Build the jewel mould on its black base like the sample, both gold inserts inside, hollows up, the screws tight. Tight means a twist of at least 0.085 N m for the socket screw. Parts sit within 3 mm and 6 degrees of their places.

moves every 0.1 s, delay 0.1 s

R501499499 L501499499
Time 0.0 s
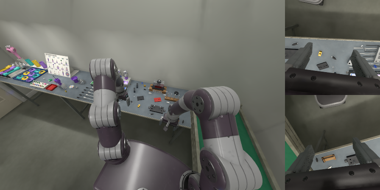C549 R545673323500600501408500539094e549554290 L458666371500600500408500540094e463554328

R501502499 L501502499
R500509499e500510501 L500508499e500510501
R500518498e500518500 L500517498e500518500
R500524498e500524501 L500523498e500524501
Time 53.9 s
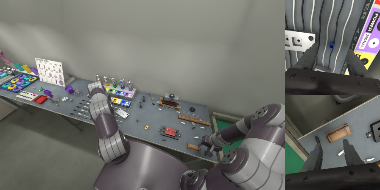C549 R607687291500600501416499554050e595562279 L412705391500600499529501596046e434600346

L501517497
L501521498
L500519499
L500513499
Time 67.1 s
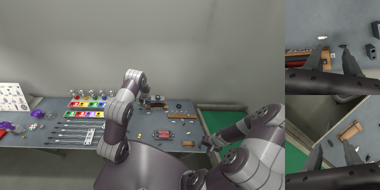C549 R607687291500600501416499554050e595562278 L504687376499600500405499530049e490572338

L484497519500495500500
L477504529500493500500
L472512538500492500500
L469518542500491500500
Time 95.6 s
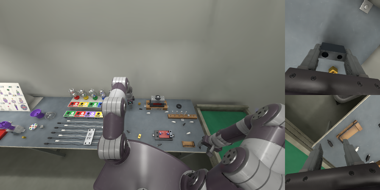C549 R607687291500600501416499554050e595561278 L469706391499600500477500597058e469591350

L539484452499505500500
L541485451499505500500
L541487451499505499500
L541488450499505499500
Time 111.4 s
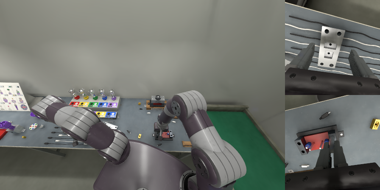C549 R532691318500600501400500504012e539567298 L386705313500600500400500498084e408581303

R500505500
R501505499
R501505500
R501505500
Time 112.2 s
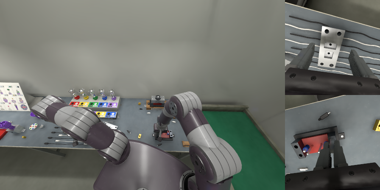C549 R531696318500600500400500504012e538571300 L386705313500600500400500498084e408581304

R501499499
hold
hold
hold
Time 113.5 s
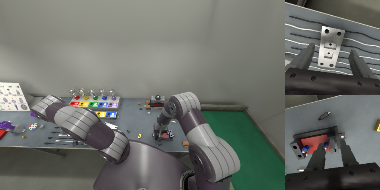C549 R532696318500600500400500504038e538571300 L386705313500600500400500498084e408581303

R501498499
R501490499
R501480499
R501474499
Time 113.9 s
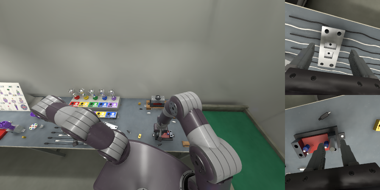C549 R532693318500600500400500504038e538568298 L386705313500600500400500498084e408581303

R502473501
R510477511
R518482522
R528486535
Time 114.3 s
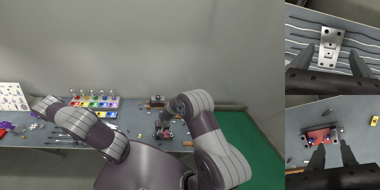C549 R535683323500600501400500504038e543561295 L386705313500600500400500498084e408581304

R535489544500500500500
R539492549
R541494550
R541497550
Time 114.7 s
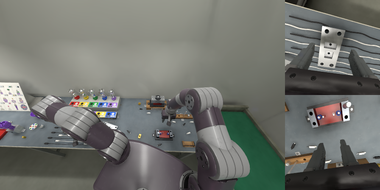C549 R550679342499600500400499504038e553565301 L386705313500600500400500498084e408581303

R540500550
R537503547
R534506542
R525509530
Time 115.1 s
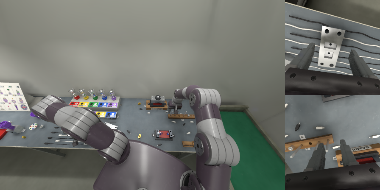C549 R564680360499600500400499504038e560573308 L386705313500600500400500498084e408581303

R515511518
R507507508
R502502502
R500500499501499500500
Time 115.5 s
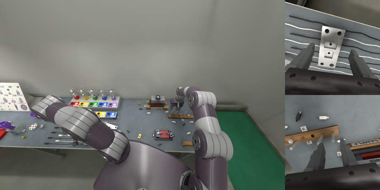C549 R569683367500600500400500504038e564582312 L386705313500600500400500498084e408581303

hold
hold
R500506499500500500482
R499513499
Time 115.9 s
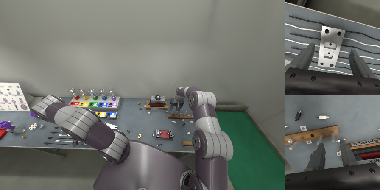C549 R569684367500600500400500503026e564583313 L386705313500600500400500498084e408581303

R499521499
R500524499
R500521499501501500500
R500515499
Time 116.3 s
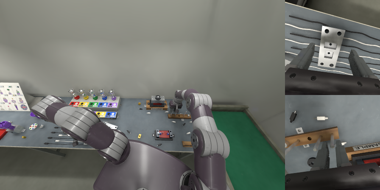C549 R569693367500600500400500503020e564589315 L386705313500600500400500498084e408581303

R500508499
R501502498
hold
hold
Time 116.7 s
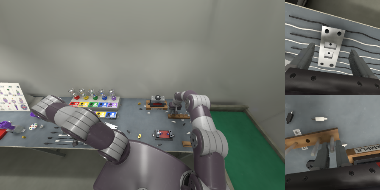C549 R569696367500600501400500504020e564591315 L386705313500600500400500498084e408581303

R500499499500500500480
hold
hold
R501499499
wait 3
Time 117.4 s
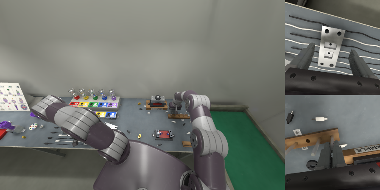C549 R569696367500600501400500504008e564591315 L386705313500600500400500498084e408581303

R500493499
R500485499
R500479498
R499476496
R493476490
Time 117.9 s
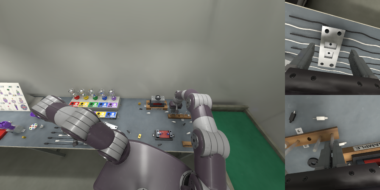C549 R569690366500600501400500504008e564585313 L386705313500600500400500498084e408581303

R486477483
R478477474
R471476466
R466477460
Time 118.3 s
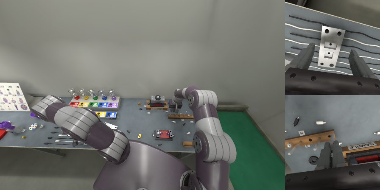C549 R562680359500600501400500504008e558572307 L386705313500600500400500498084e408581303

R463480456
R461484454
R461488454
R463495457
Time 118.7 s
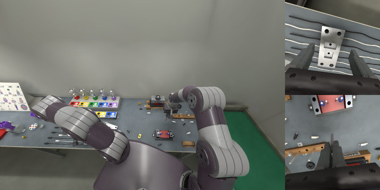C549 R546673342500600502400500504008e550559296 L386705313500600500400500498084e408581303

R466502461
R474512469
R483519479
R492519489
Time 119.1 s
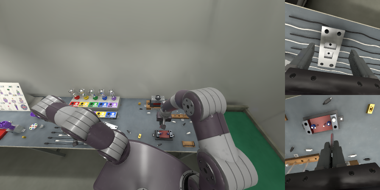C549 R534675327500600501400500504008e543558292 L386705313500600500400500498084e408581304

R497514495
R500507499
hold
hold
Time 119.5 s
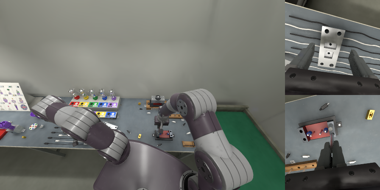C549 R532680325500600500400500504008e541561294 L386705313500600500400500498084e408581303

R500499499
hold
R500501500
R500502501
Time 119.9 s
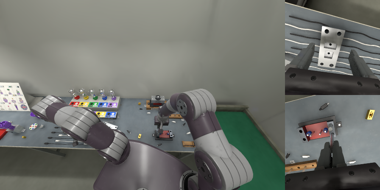C549 R532680326500600501400500504008e541561294 L386705313500600500400500498084e408581303

R500502501
hold
R501501499
R501503499
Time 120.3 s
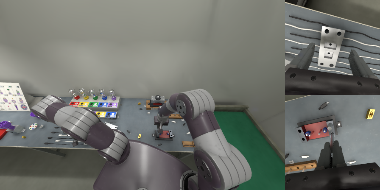C549 R532681326500600501400500504008e541562295 L386705313500600500400500498084e408581303

R501503499
R501503499
R501504499
R501505499
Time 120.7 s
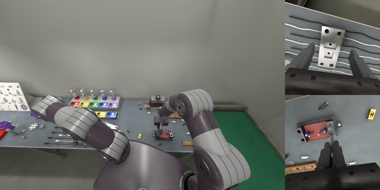C549 R532683326500600500400500504008e541563296 L386705313500600500400500498084e408581303

R501505500
R501504500
R501505499
R500505499
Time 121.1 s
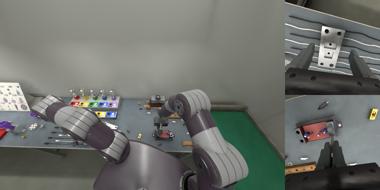C549 R532685326500600501400500504008e541564297 L386705313500600500400500498084e408581303

R500505499
R501504500
R501505500
R501505499
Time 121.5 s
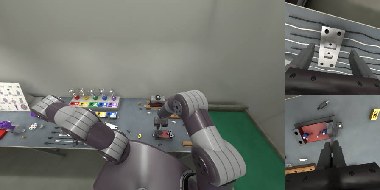C549 R532688326500600500400500504008e540566298 L386705313500600500400500498084e408581303

R501505499
R501505499
R501505499
R500505499
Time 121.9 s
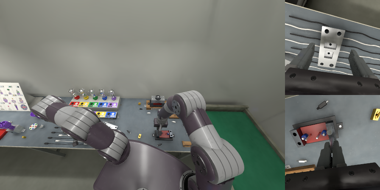C549 R532691326500600501400500504008e540568299 L386705313500600500400500498084e408581303

R500505500
R501505500
R501505499
R501505500
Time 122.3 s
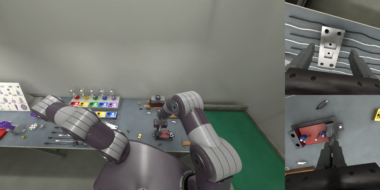C549 R532693326500600500400500504008e540570301 L386705313500600500400500498084e408581304

R501505500
R501505500
R500505500
R500505500
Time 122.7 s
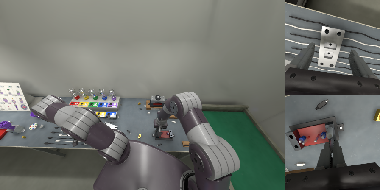C549 R532695326500600500400500504008e539572301 L386705313500600500400500498084e408581303

R500505500
R501505500
R501499499
hold
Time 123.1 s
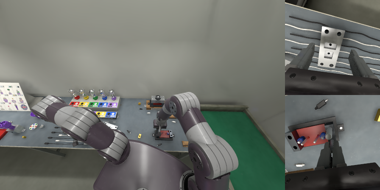C549 R532696327500600500400500504008e539573303 L386705313500600500400500498084e408581304

hold
hold
hold
hold
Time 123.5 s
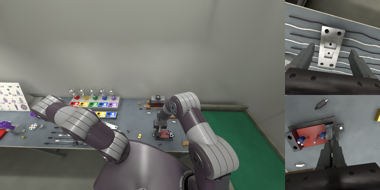C549 R532696326500600501400500504008e539573302 L386705313500600500400500498084e408581303

R500500500
hold
hold
hold
R501501500500500500531
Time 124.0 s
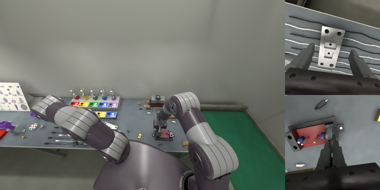C549 R532696326500600500400500504008e539573302 L386705313500600500400500498084e408581304

hold
R501500499
hold
R501494498
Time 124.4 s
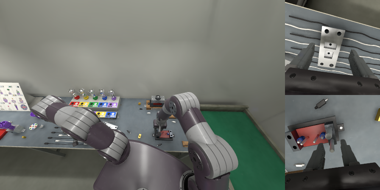C549 R532697326500600500400500504039e539574302 L386705313500600500400500498084e408581303

R501485499
R501477499
R501473500
R507474505
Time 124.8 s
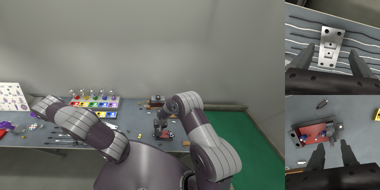C549 R532690326500600501400500504039e540567298 L386705313500600500400500498084e408581303

R518479513
R530484524
R540488533500500500500
R547490540
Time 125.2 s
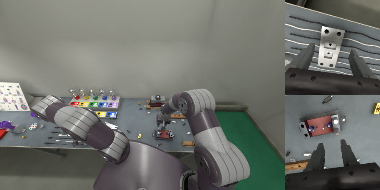C549 R540681334500600500400500504039e549564299 L386705313500600500400500498084e408581304

R550493541
R551496541
R550499541
R549502540
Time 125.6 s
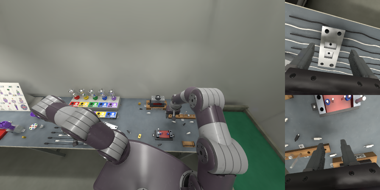C549 R561679351499600500400499504039e561570305 L386705313500600500400500498084e408581303

R546505538
R538508531
R525510520
R513509510
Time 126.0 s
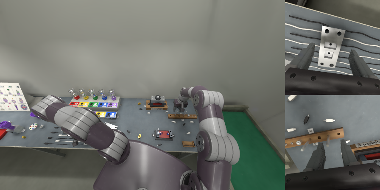C549 R577681365499600500400499504039e569582311 L386705313500600500400500498084e408581303

R505504503501499500500
hold
hold
hold
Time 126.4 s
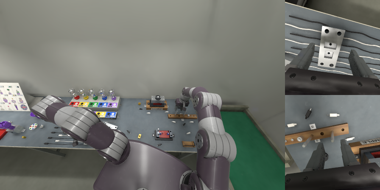C549 R579683367499600500400499503039e570583312 L386705313500600500400500498084e408581303

R500507499500501500480
R500514499
R500521499
R501524499
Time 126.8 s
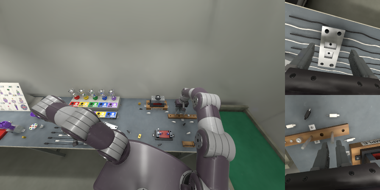C549 R579687367499600500400499504019e570587313 L386705313500600500400500498084e408581303

R500522499
R500515499
R500507499
hold
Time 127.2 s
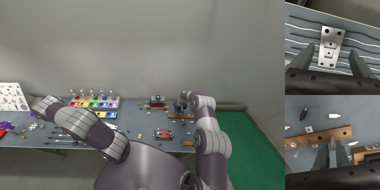C549 R579695367499600500400499504019e570592314 L386705313500600500400500498084e408581303

hold
hold
R501499499501500500480
hold
hold
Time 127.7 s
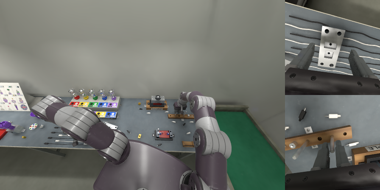C549 R579696367500600501400499504009e570592314 L386705313500600500400500498084e408581303

hold
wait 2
R500491499
R500483499
R500477498
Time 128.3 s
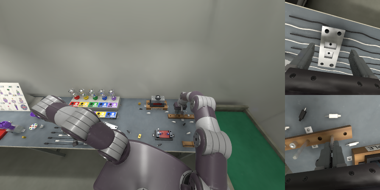C549 R579694367500600501400500504008e570590313 L386705313500600500400500498084e408581303

R499475494
R495476484
R490479473
R484482459
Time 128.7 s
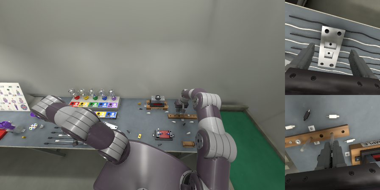C549 R578684363500600502400500504008e569579309 L386705313500600500400500498084e408581303

R479483449
R476485442
R475488439
R476492439
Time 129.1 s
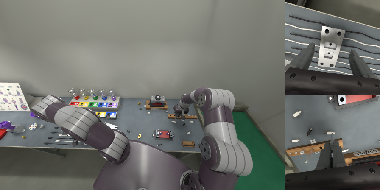C549 R570678345500600502400500504008e565566301 L386705313500600500400500498084e408581303

R478496442
R481501452
R485505463
R491509478
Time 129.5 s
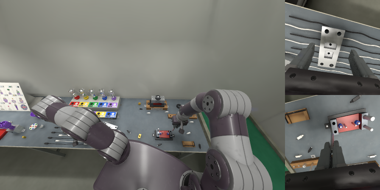C549 R560677321500600502400500504008e559556290 L386705313500600500400500498084e408581304

R497510489
R500507496499499500500
hold
R500500499500500500500
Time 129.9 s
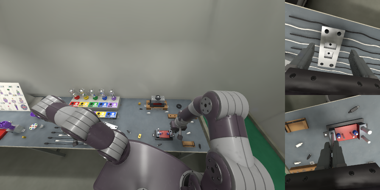C549 R559680317500600500400500503008e558558291 L386705313500600500400500498084e408581303

hold
hold
R501501501
R502502502
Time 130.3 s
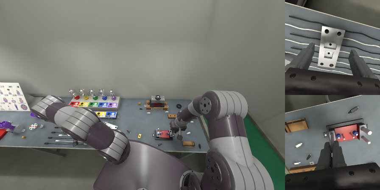C549 R559680317500600501400500503008e558558291 L386705313500600500400500498084e408581304

R502502501
R502502501
R501502500
R500503499
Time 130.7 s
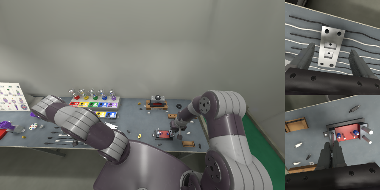C549 R559682318500600501400500503008e558559292 L386705313500600500400500498084e408581304

R500503499
R501503499
R501503500
R501504500
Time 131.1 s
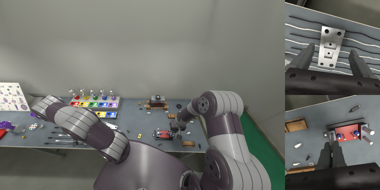C549 R559683318500600501400500503008e559560293 L386705313500600500400500498084e408581304

R500505500
R500505499
R501505499
R501505499
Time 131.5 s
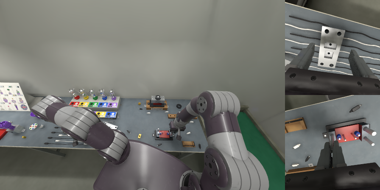C549 R559685318500600501400500503008e558562294 L386705313500600500400500498084e408581303

R501505500
R500505500
R500505499
R501505499
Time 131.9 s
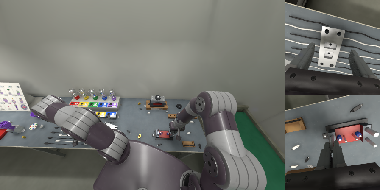C549 R559688318500600501400500503008e558564296 L386705313500600500400500498084e408581304

R501505499
R501505500
R500505500
R500505499
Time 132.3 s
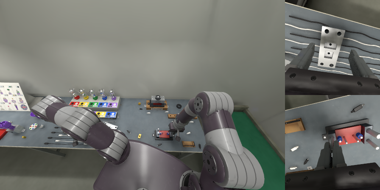C549 R559690318500600501400500503008e559566297 L386705313500600500400500498084e408581304

R501505499
R501505499
R501505499
R501499499
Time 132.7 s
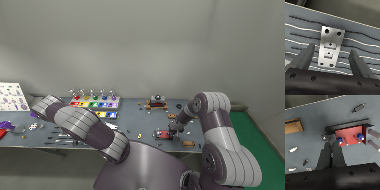C549 R559692318500600501400500503008e559568298 L386705313500600500400500498084e408581304

hold
hold
hold
hold
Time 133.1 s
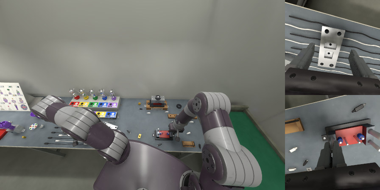C549 R559692318500600501400500503008e559567298 L386705313500600500400500498084e408581303

hold
R500500499
hold
hold
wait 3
